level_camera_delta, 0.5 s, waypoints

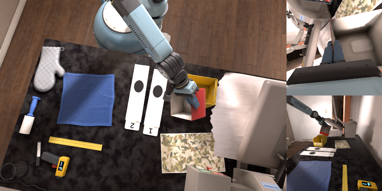R 224 795 144, 55 61 -57, -58 77 26, 7. Camera 1106, 0 97 23, 100 0 0

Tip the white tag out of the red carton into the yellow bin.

R573505575514496456498
